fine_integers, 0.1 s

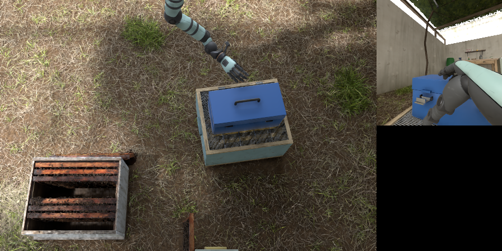R 66 387 443, -2 85 -53, 68 40 61, 96, tips 15 -12 123, 26 105 125, 5 106 125, -16 106 122, -40 102 103. Base. Camera 1127 521 2261, -33 -15 -93, -38 92 -2
6559,38738,44349,-8838,-23002,-12573,9600,1527,-1179,12314,2589,10511,12451,500,10598,12533,-1609,10602,12154,-3968,10184,10326,0,0,0

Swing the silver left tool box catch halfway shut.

4408,38038,43838,-9354,-20881,-10952,9600,1552,-1173,12329,2550,10528,12445,500,10530,12526,-1655,10608,12153,-3937,10187,10327,9,5,1
